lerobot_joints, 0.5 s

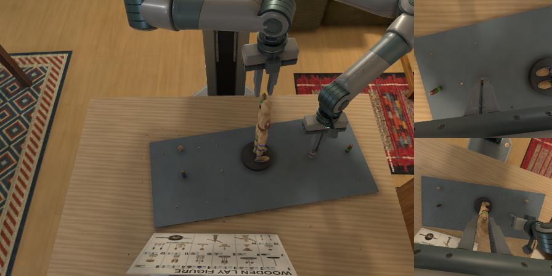R joints 115 -1 -88 71 -67 99 64, 586 110 377, 0 0 -100, -17 99 0, 26. L joints 107 49 -123 106 -92 64 62, 620 321 81, 14 1 -99, 10 -99 0, 5. Torso joints 763. Base. Camera 1128 7 1089, -48 -6 -88, -3 100 -6
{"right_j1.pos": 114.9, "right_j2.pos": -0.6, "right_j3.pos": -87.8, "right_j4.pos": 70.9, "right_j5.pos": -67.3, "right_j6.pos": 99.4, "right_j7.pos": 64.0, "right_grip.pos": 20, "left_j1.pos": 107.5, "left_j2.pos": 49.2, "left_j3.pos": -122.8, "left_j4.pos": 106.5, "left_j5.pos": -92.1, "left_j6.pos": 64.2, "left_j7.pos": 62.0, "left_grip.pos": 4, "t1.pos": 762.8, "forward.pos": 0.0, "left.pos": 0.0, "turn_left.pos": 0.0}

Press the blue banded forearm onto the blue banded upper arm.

{"right_j1.pos": 112.1, "right_j2.pos": 11.1, "right_j3.pos": -87.4, "right_j4.pos": 82.6, "right_j5.pos": -72.5, "right_j6.pos": 96.5, "right_j7.pos": 50.9, "right_grip.pos": 20, "left_j1.pos": 114.1, "left_j2.pos": 45.0, "left_j3.pos": -119.3, "left_j4.pos": 106.2, "left_j5.pos": -84.7, "left_j6.pos": 71.0, "left_j7.pos": 64.6, "left_grip.pos": 0, "t1.pos": 761.7, "forward.pos": -0.1, "left.pos": 0.0, "turn_left.pos": 0.0}
